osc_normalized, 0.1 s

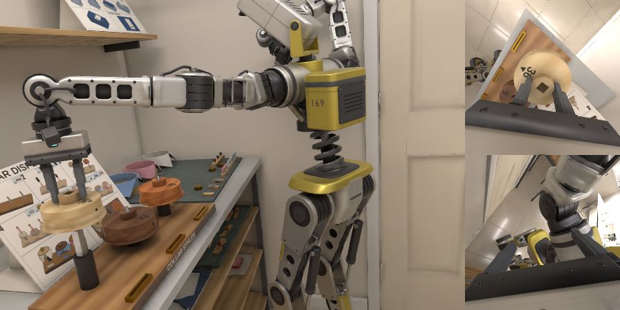R 176 -161 393, -72 -24 -64, -69 19 70, 110. L 25 771 239, 0 0 -100, 49 87 0, 41. Base. Camera -732 933 467, 76 -59 -26, -63 -77 -11

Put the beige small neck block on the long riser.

[0.000, 0.000, 0.000, 0.000, 0.000, 0.000, -1.00, 0.004, 0.002, -0.047, 0.000, 0.000, 0.000, 0.44, 0.000, 0.000, 0.000]
